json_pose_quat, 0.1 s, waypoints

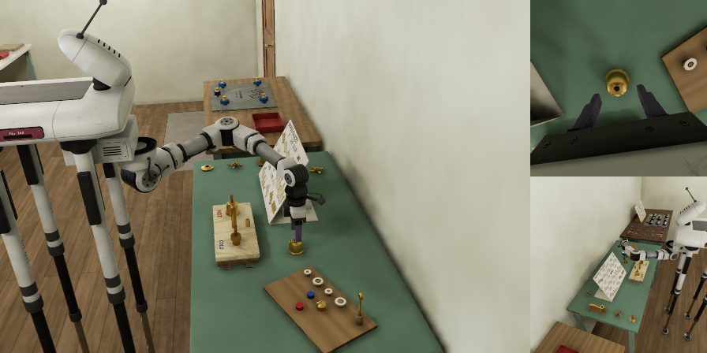R 744 -113 81, 0 0 -100, 0 -100 0, 63. Base. Camera 474 -1448 1027, 11 88 -47, 99 -14 -3
{"arm": {"position": [0.744, -0.113, 0.081], "rotation": [0.001, 1.000, -0.002, 0.000], "gripper": 0.063}, "base": [0.000, 0.000, 0.000]}

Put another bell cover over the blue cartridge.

{"arm": {"position": [0.744, -0.112, 0.076], "rotation": [-0.001, 1.000, -0.002, -0.006]}}
